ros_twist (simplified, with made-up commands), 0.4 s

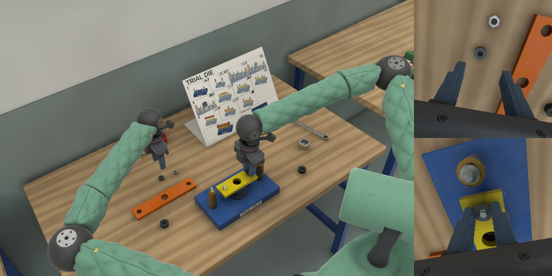R 615 12 111, 0 0 -100, -99 -17 0, 23. L 826 285 98, 0 0 -100, -98 -18 0, 46. Base. Camera -199 480 1147, 68 -27 -68, -42 -91 -7

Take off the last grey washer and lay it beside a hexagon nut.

right_twist: {linear: {x: 0.034, y: -0.034, z: 0.116}, angular: {x: 0.00, y: 0.00, z: 0.00}}
right_gripper: {position: 0.000}
left_twist: {linear: {x: -0.120, y: -0.118, z: 0.071}, angular: {x: 0.00, y: 0.00, z: 0.00}}
left_gripper: {position: 0.078}
cmd_vel: {linear: {x: 0.000, y: 0.000}, angular: {z: 0.000}}
